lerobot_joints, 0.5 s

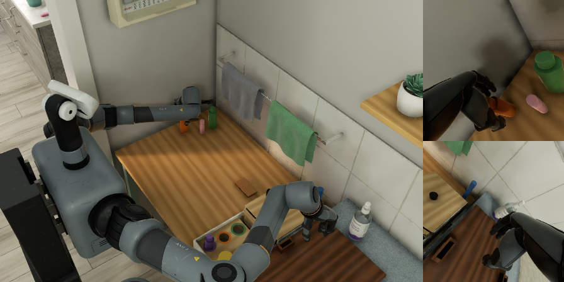R joints 56 92 -62 111 69 -63 39, 581 -408 248, -17 -19 -97, 98 -4 -17, 47, tips 17 15 124, 26 78 125, 6 79 124, -13 40 66. L joints 37 44 -39 73 21 -96 96, 622 432 83, -12 4 -99, -25 -97 -1, 59, tips 17 -9 124, 27 -85 125, 6 -84 125, -13 -40 66. Torso joints 663. Base. Camera -88 -843 1354, 40 59 -70, 83 -56 0
{"right_j1.pos": 56.0, "right_j2.pos": 92.2, "right_j3.pos": -61.6, "right_j4.pos": 110.9, "right_j5.pos": 69.1, "right_j6.pos": -63.3, "right_j7.pos": 38.6, "right_grip.pos": 49, "right_thumb_x.pos": 16.9, "right_thumb_y.pos": 14.9, "right_thumb_z.pos": 123.7, "right_index_x.pos": 26.4, "right_index_y.pos": 78.3, "right_index_z.pos": 124.8, "right_middle_x.pos": 5.6, "right_middle_y.pos": 78.8, "right_middle_z.pos": 124.4, "right_ring_x.pos": -13.1, "right_ring_y.pos": 40.3, "right_ring_z.pos": 66.4, "left_j1.pos": 36.6, "left_j2.pos": 44.4, "left_j3.pos": -38.9, "left_j4.pos": 73.0, "left_j5.pos": 21.0, "left_j6.pos": -95.9, "left_j7.pos": 96.0, "left_grip.pos": 61, "left_thumb_x.pos": 16.7, "left_thumb_y.pos": -9.3, "left_thumb_z.pos": 123.6, "left_index_x.pos": 27.0, "left_index_y.pos": -85.0, "left_index_z.pos": 125.0, "left_middle_x.pos": 5.6, "left_middle_y.pos": -84.3, "left_middle_z.pos": 124.6, "left_ring_x.pos": -13.1, "left_ring_y.pos": -40.2, "left_ring_z.pos": 66.4, "t1.pos": 662.7, "forward.pos": 0.0, "left.pos": 0.0, "turn_left.pos": 0.0}

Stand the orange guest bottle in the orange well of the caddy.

{"right_j1.pos": 56.0, "right_j2.pos": 92.2, "right_j3.pos": -61.6, "right_j4.pos": 110.9, "right_j5.pos": 69.1, "right_j6.pos": -63.3, "right_j7.pos": 38.6, "right_grip.pos": 49, "right_thumb_x.pos": 16.9, "right_thumb_y.pos": 15.1, "right_thumb_z.pos": 123.7, "right_index_x.pos": 26.3, "right_index_y.pos": 78.4, "right_index_z.pos": 124.8, "right_middle_x.pos": 5.6, "right_middle_y.pos": 78.8, "right_middle_z.pos": 124.3, "right_ring_x.pos": -13.3, "right_ring_y.pos": 40.4, "right_ring_z.pos": 65.9, "left_j1.pos": 36.3, "left_j2.pos": 43.9, "left_j3.pos": -39.2, "left_j4.pos": 72.1, "left_j5.pos": 20.5, "left_j6.pos": -94.9, "left_j7.pos": 96.3, "left_grip.pos": 52, "left_thumb_x.pos": 16.7, "left_thumb_y.pos": -14.5, "left_thumb_z.pos": 123.6, "left_index_x.pos": 27.0, "left_index_y.pos": -81.0, "left_index_z.pos": 125.0, "left_middle_x.pos": 5.6, "left_middle_y.pos": -79.0, "left_middle_z.pos": 124.6, "left_ring_x.pos": -13.1, "left_ring_y.pos": -40.2, "left_ring_z.pos": 66.3, "t1.pos": 662.7, "forward.pos": 0.0, "left.pos": 0.0, "turn_left.pos": 0.0}
